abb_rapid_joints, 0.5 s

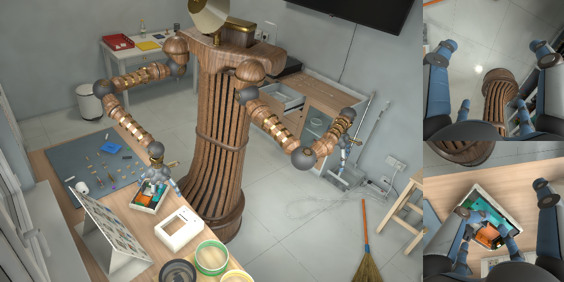R joints 18 91 -116 108 83 -65 72, 551 34 73, 0 0 -100, 94 33 0, 30, tips 0 -23 177, 116 0 177, 0 27 177, -116 0 177. L joints 62 76 86 116 -79 -99 53, -152 714 211, 0 -1 -100, 66 75 0, 195, tips 0 110 179, 110 0 179, 0 -110 179, -110 0 179. Torso joints 343. Base. Camera 1322 836 1279, -66 -42 -62, -58 82 6
T_ROB_R: MoveAbsJ [17.7,91.4,-115.5,108.1,83.1,-65.3,72.0], vmax, fine, tool0;
T_ROB_R: g_MoveTo 30.4;
T_ROB_R: Set_thumb [0.0,-23.4,177.0];
T_ROB_R: Set_index [115.7,0.1,177.3];
T_ROB_R: Set_middle [0.0,26.5,177.1];
T_ROB_R: Set_ring [-115.9,0.0,176.6];
T_ROB_L: MoveAbsJ [61.9,76.3,86.3,115.6,-79.2,-99.3,52.6], vmax, fine, tool0;
T_ROB_L: g_MoveTo 195.4;
T_ROB_L: Set_thumb [0.0,109.7,178.9];
T_ROB_L: Set_index [109.8,0.0,178.8];
T_ROB_L: Set_middle [0.0,-109.8,178.8];
T_ROB_L: Set_ring [-109.8,0.0,178.8];
Set_torso [343.2];
Set_base [0.0,0.0,0.0];

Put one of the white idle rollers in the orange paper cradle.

T_ROB_R: MoveAbsJ [18.1,93.1,-114.5,109.2,84.8,-65.9,71.9], vmax, fine, tool0;
T_ROB_R: g_MoveTo 36.6;
T_ROB_R: Set_thumb [0.0,-28.0,178.6];
T_ROB_R: Set_index [138.1,0.1,164.6];
T_ROB_R: Set_middle [0.0,28.6,179.2];
T_ROB_R: Set_ring [-139.7,0.0,162.0];
T_ROB_L: MoveAbsJ [61.8,76.2,86.5,115.5,-79.0,-99.3,52.6], vmax, fine, tool0;
Set_torso [344.3];
Set_base [0.1,-0.1,0.0];
